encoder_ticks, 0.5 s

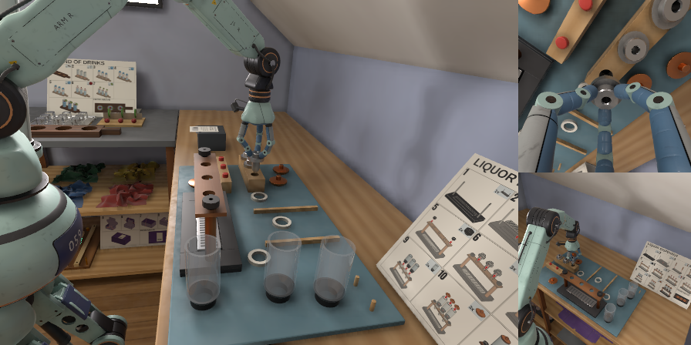R joints -21 35 86 -3 52 13, 516 201 132, 0 0 -100, 99 17 0, 24, tips 0 -18 146, 18 11 147, -18 11 146. Torso joints 284. Base. Camera 328 -634 449, 21 89 -41, 98 -20 7
1809,2444,3028,2010,2640,2200,24,0,-18,146,18,11,147,-18,11,146,284,0,0,2048

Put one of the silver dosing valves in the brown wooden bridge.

1899,2269,3194,2024,2648,2102,10,0,-5,140,1,0,137,-1,1,137,284,0,0,2048
